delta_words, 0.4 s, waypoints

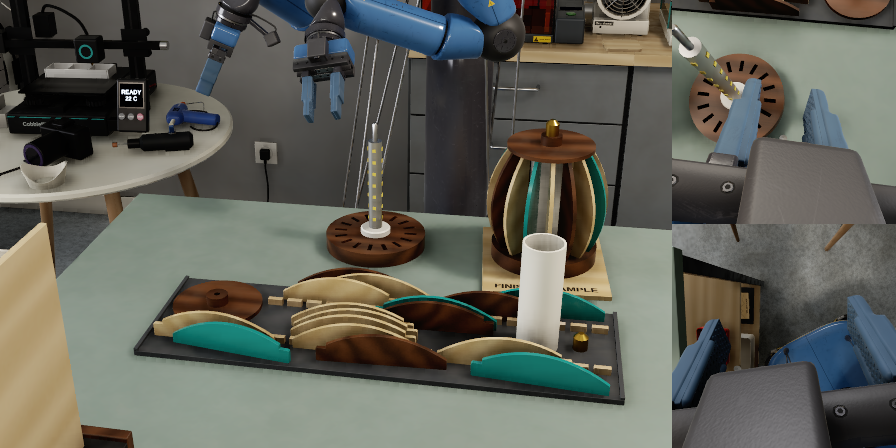R -266 563 1833, -42 91 -1, -1 0 100, 94. L -35 522 1511, -4 65 -76, -96 18 20, 36. Base. Camera 1593, -1 43 90, 100 2 0

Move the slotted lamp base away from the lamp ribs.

R right 0 L right 67 up 37 near 34 tipnear 19 ccw 18 tipleft 9 B500500500
